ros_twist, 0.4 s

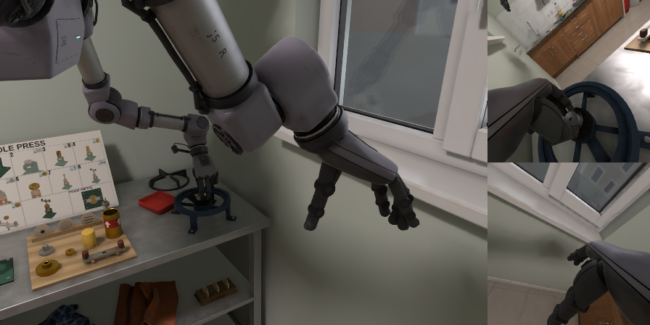R 487 -386 412, 0 0 -100, 100 0 0, 96, tips 15 -12 123, 26 105 124, 5 106 125, -16 106 122, -40 102 103. L 342 383 87, -1 0 -100, -20 98 1, 25, tips 14 -28 124, 22 -66 125, 5 -68 126, -11 -41 61, -27 -38 56. Base. Camera 253 -793 674, 19 91 -37, 98 -21 -1

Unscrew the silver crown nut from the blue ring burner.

right_twist: {linear: {x: 0.000, y: 0.000, z: 0.000}, angular: {x: 0.00, y: 0.00, z: 0.00}}
right_gripper: {position: 0.096}
right_thumb: {thumb_x: 0.000, thumb_y: 0.000, thumb_z: 0.000}
right_index: {index_x: 0.000, index_y: 0.000, index_z: 0.000}
right_middle: {middle_x: 0.000, middle_y: 0.000, middle_z: 0.000}
right_ring: {ring_x: 0.000, ring_y: 0.000, ring_z: 0.000}
right_little: {little_x: 0.000, little_y: 0.000, little_z: 0.000}
left_twist: {linear: {x: 0.001, y: -0.004, z: 0.001}, angular: {x: 0.00, y: 0.01, z: 2.11}}
left_gripper: {position: 0.010}
left_thumb: {thumb_x: 0.000, thumb_y: 0.000, thumb_z: 0.000}
left_index: {index_x: 0.000, index_y: 0.000, index_z: 0.000}
left_middle: {middle_x: 0.000, middle_y: 0.000, middle_z: 0.000}
left_ring: {ring_x: 0.000, ring_y: -0.003, ring_z: -0.008}
left_little: {little_x: 0.000, little_y: -0.003, little_z: -0.005}
cmd_vel: {linear: {x: 0.000, y: 0.000}, angular: {z: 0.000}}
